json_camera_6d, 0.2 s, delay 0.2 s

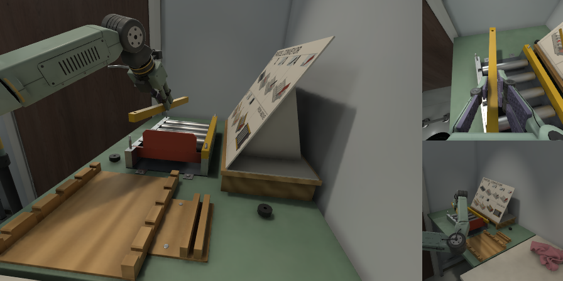R -153 -128 670, 16 44 88, 95 17 -26, 17. Base. Camera 268, 7 -93 -36
{"arm": {"position": [-0.153, -0.128, 0.670], "rotation": [0.265, -0.881, 0.391, 0.951, 0.172, -0.255], "gripper": 0.017}, "base": [0.000, 0.000, 0.000]}

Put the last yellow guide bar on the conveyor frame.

{"arm": {"position": [-0.186, -0.121, 0.634], "rotation": [0.118, -0.902, 0.415, 0.993, 0.103, -0.059], "gripper": 0.008}, "base": [0.000, 0.000, 0.000]}
